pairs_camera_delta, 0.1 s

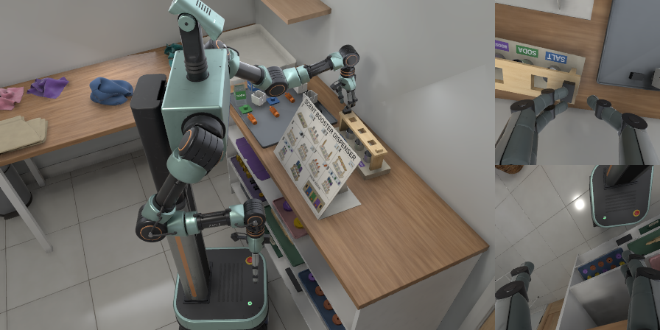R 35 334 1468, 6 78 62, 10 -63 77, 126, tips 0 -75 146, 12 74 147, -12 74 147. L 431 -273 1862, 10 71 70, -46 -59 66, 28, tips 0 23 145, 12 -22 146, -12 -22 146. Base. Camera 1315, -6 -71 -71

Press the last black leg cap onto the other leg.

R: position x=+0 y=+0 z=+0 rotation rx=-0.1 ry=+0.0 rz=+0.0 index index_x=+0 index_y=+0 index_z=+0 middle middle_x=+0 middle_y=+0 middle_z=+0 | L: position x=-13 y=-19 z=+19 rotation rx=-1.8 ry=-10.6 rz=-9.8 grip=+6 thumb thumb_x=+0 thumb_y=+3 thumb_z=+1 index index_x=+0 index_y=-3 index_z=+0 middle middle_x=+0 middle_y=-3 middle_z=+0 | base forward=+0 left=+0 turn_left=+0.0
